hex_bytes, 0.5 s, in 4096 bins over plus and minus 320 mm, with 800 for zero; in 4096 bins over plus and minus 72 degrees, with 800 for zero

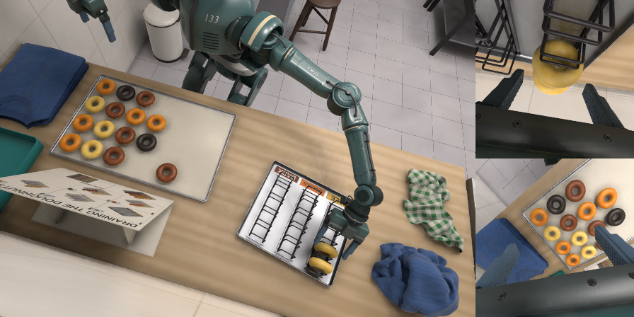R -370 631 708, 0 100 0, 78 0 -62, 110. L 375 869 98, -32 73 -61, 89 1 -46, 86. Base. Camera 1738, 8 91 41, 100 -9 0

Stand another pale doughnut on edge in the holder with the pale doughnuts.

80080080080080080000070361A7238407F09FC37A800800800
